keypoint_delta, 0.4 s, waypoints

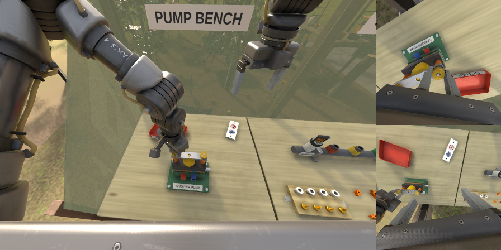R 200 220 334, 0 100 0, 98 0 22, 110. L -52 457 240, 0 100 0, -73 0 68, 28. Base. Head 0 50. Camera 649, 0 77 64, 100 0 0

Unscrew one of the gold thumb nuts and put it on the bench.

R500500501500500499500501500 L500500500515500465484500537 B501500500
